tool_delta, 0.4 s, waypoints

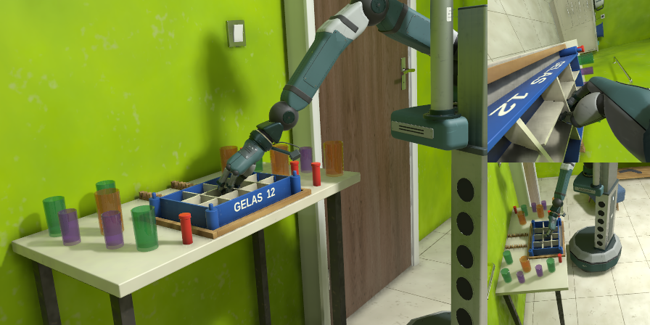R -68 366 1300, -44 84 31, -63 -5 -77, 0, tips 15 39 124, 21 54 126, 4 55 125. Base. Camera 411, -2 22 98, 100 8 0

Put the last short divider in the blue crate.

R502500502500500500500t500499500i500501500m500501500 B500500500
